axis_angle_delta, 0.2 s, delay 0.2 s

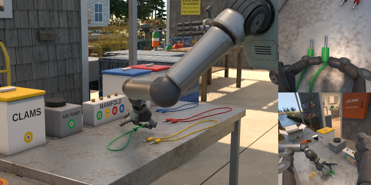R 501 -60 1247, 44 89 -7, 89 -45 -5, 126, tips 0 -75 145, 23 74 147, 0 74 147, -23 74 147. L 591 134 826, 40 -59 -70, -90 -41 -18, 10, tips 0 15 128, 23 -94 136, 0 -12 130, -23 -94 136. Base. Camera -575 1431 1286, 67 -73 -17, -74 -68 0

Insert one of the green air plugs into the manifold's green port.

right position: -0.1 0.0 0.0; rotation: -0.07 -0.99 -0.13 0.1
left position: 1.7 0.7 5.5; rotation: -0.03 0.04 1.00 12.0; gripper: 0.0; thumb: 0.0 -0.6 -0.3; index: 0.0 0.6 0.3; middle: 0.0 1.1 -0.6; ring: 0.0 0.6 0.3
base: 0.0 0.0 0.0
